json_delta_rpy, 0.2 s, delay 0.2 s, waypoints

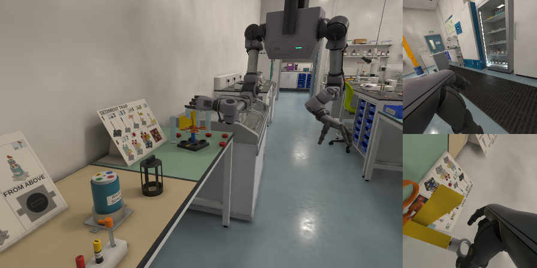R 462 -391 1054, -34 -94 -6, 92 -34 19, 46, tips 15 5 122, 24 89 123, 5 44 74, -11 40 66, -27 38 59. L 325 315 931, 44 12 -89, -16 -96 -21, 96, tips 15 12 123, 26 -105 124, 5 -106 125, -16 -106 122, -40 -102 103. Base. Camera 1521 395 1284, -79 -54 -29, -57 82 0

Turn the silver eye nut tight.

{"right": {"position": {"x": 11.2, "y": -4.4, "z": 18.8}, "rotation": {"roll": 4.9, "pitch": 0.6, "yaw": 8.5}, "grip": 0.52, "thumb": {"thumb_x": 0.2, "thumb_y": -1.9, "thumb_z": 2.2}, "index": {"index_x": -0.1, "index_y": 3.2, "index_z": 2.2}, "middle": {"middle_x": 0.0, "middle_y": -0.5, "middle_z": -1.2}, "ring": {"ring_x": -0.3, "ring_y": 0.2, "ring_z": -1.2}, "little": {"little_x": 0.0, "little_y": 0.0, "little_z": -0.1}}, "left": {"position": {"x": 0.3, "y": 0.0, "z": 0.2}, "rotation": {"roll": 0.0, "pitch": -0.4, "yaw": 0.0}}, "base": {"forward": -0.2, "left": -0.2, "turn_left": 0.0}}
